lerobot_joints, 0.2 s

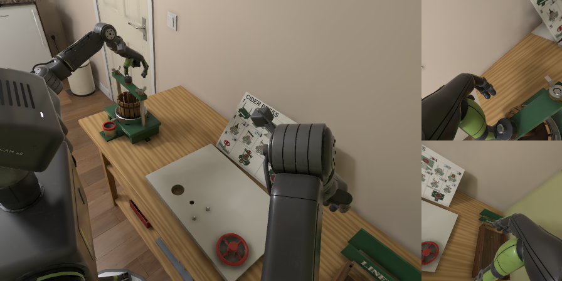R joints 125 45 -81 91 -91 98 -134, 486 -217 464, 0 0 -100, 100 0 0, 96, tips 15 -12 123, 21 106 124, 4 106 125, -13 107 122, -28 104 102. L joints 102 94 -78 70 90 -77 -14, 374 684 271, -1 -1 -100, -98 -20 1, 54, tips 1 -10 123, 24 -79 125, 7 -80 125, -10 -40 66, -21 -39 60. Torso joints 400. Base. Camera 172 -366 856, 39 63 -67, 90 -43 12
{"right_j1.pos": 125.3, "right_j2.pos": 45.4, "right_j3.pos": -81.2, "right_j4.pos": 91.3, "right_j5.pos": -91.0, "right_j6.pos": 97.5, "right_j7.pos": -134.2, "right_grip.pos": 100, "right_thumb_x.pos": 15.0, "right_thumb_y.pos": -12.0, "right_thumb_z.pos": 123.1, "right_index_x.pos": 21.1, "right_index_y.pos": 105.6, "right_index_z.pos": 124.2, "right_middle_x.pos": 4.0, "right_middle_y.pos": 106.3, "right_middle_z.pos": 125.3, "right_ring_x.pos": -12.5, "right_ring_y.pos": 106.7, "right_ring_z.pos": 121.6, "right_little_x.pos": -28.1, "right_little_y.pos": 104.4, "right_little_z.pos": 102.2, "left_j1.pos": 102.3, "left_j2.pos": 94.1, "left_j3.pos": -77.8, "left_j4.pos": 69.6, "left_j5.pos": 89.6, "left_j6.pos": -77.3, "left_j7.pos": -14.2, "left_grip.pos": 56, "left_thumb_x.pos": 1.4, "left_thumb_y.pos": -10.2, "left_thumb_z.pos": 122.7, "left_index_x.pos": 23.8, "left_index_y.pos": -78.9, "left_index_z.pos": 125.4, "left_middle_x.pos": 6.7, "left_middle_y.pos": -79.6, "left_middle_z.pos": 125.2, "left_ring_x.pos": -10.0, "left_ring_y.pos": -40.5, "left_ring_z.pos": 66.0, "left_little_x.pos": -21.1, "left_little_y.pos": -38.9, "left_little_z.pos": 59.7, "t1.pos": 400.2, "forward.pos": 0.0, "left.pos": 0.0, "turn_left.pos": 0.0}

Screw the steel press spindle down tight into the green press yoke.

{"right_j1.pos": 125.1, "right_j2.pos": 46.0, "right_j3.pos": -81.2, "right_j4.pos": 91.3, "right_j5.pos": -90.9, "right_j6.pos": 97.4, "right_j7.pos": -134.6, "right_grip.pos": 100, "right_thumb_x.pos": 14.9, "right_thumb_y.pos": -12.0, "right_thumb_z.pos": 123.1, "right_index_x.pos": 21.1, "right_index_y.pos": 105.6, "right_index_z.pos": 124.3, "right_middle_x.pos": 3.9, "right_middle_y.pos": 106.3, "right_middle_z.pos": 125.3, "right_ring_x.pos": -12.6, "right_ring_y.pos": 106.7, "right_ring_z.pos": 121.6, "right_little_x.pos": -28.2, "right_little_y.pos": 104.3, "right_little_z.pos": 102.2, "left_j1.pos": 101.8, "left_j2.pos": 96.8, "left_j3.pos": -77.5, "left_j4.pos": 77.6, "left_j5.pos": 89.1, "left_j6.pos": -77.1, "left_j7.pos": -8.5, "left_grip.pos": 46, "left_thumb_x.pos": 19.8, "left_thumb_y.pos": -19.9, "left_thumb_z.pos": 124.1, "left_index_x.pos": 23.8, "left_index_y.pos": -78.7, "left_index_z.pos": 125.1, "left_middle_x.pos": 6.8, "left_middle_y.pos": -80.1, "left_middle_z.pos": 125.6, "left_ring_x.pos": -10.0, "left_ring_y.pos": -40.5, "left_ring_z.pos": 65.9, "left_little_x.pos": -20.8, "left_little_y.pos": -38.8, "left_little_z.pos": 59.7, "t1.pos": 400.2, "forward.pos": 0.0, "left.pos": -0.1, "turn_left.pos": 0.0}
